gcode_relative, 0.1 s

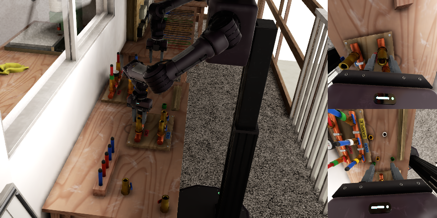R 380 -319 256, 0 0 -100, -100 -1 0, 46. L 405 88 119, 0 0 -100, 97 -26 0, 37. Base. Camera 188 1592 1097, 6 -86 -51, -99 -10 6

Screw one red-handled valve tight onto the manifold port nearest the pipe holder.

T2 G91 G1 X0.3 Y0.2 Z-0.4 A0.0 B0.0 C12.0 S37.5
